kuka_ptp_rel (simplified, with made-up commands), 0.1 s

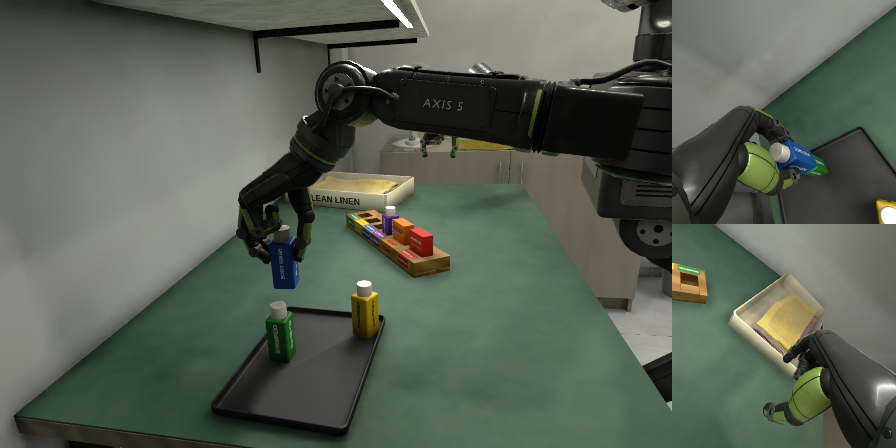R joints 66 69 -47 126 65 -87 49, 442 -284 149, 1 0 -100, 100 1 1, 41, tips 15 8 124, 15 85 125, 6 44 75, -10 40 66, -21 39 59. L joints 123 77 -116 83 86 -61 16, 519 524 162, 1 0 -100, -99 -17 -1, 25, tips 15 -23 125, 24 -64 125, 7 -63 125, -10 -43 56, -22 -42 51. Torso joints 317. Base. Camera 237 1017 382, 36 -88 -32, -93 -36 -5

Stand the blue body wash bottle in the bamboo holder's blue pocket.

R: GRIP(41.0)
L: PTP_REL {A1 -0.14, A2 -0.89, A3 0.40, A4 4.29, A5 -3.47, A6 -1.44, A7 7.52}
L: GRIP(10.9)
